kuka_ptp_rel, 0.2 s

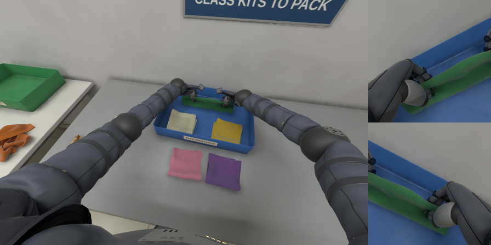R joints 67 17 -87 49 48 -34 60, 745 -98 39, 10 24 -97, 99 -7 9, 0, tips 16 46 121, 21 59 125, 4 56 124, -13 52 120, -27 55 109. L joints 57 4 -47 35 40 -40 21, 757 65 39, 5 -25 -97, -99 8 -8, 0, tips 17 -44 122, 21 -60 125, 4 -56 124, -13 -57 120, -28 -56 109. Torso joints 786. Base. Head 10 52. Camera 123 13 641, 61 11 -79, 17 -98 0

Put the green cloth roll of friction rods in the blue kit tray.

R: PTP_REL {A1 -0.01, A2 0.02, A3 0.00, A4 0.06, A5 -0.05, A6 -0.02, A7 0.05}
R: SET_thumb({thumb_x -0.7, thumb_y -6.8, thumb_z 3.7})
R: SET_index({index_x 0.2, index_y 3.3, index_z 1.9})
R: SET_middle({middle_x 0.7, middle_y 2.1, middle_z 1.2})
R: SET_ring({ring_x 0.4, ring_y 2.5, ring_z 0.9})
R: SET_little({little_x -0.6, little_y 1.6, little_z 0.0})
L: PTP_REL {A1 -0.13, A2 0.18, A3 -0.02, A4 0.42, A5 -0.10, A6 -0.16, A7 0.19}
L: SET_thumb({thumb_x -0.8, thumb_y 6.6, thumb_z 3.5})
L: SET_index({index_x 0.3, index_y -2.7, index_z 2.1})
L: SET_middle({middle_x -0.1, middle_y -1.4, middle_z 0.8})
L: SET_little({little_x 0.3, little_y -1.8, little_z 0.2})
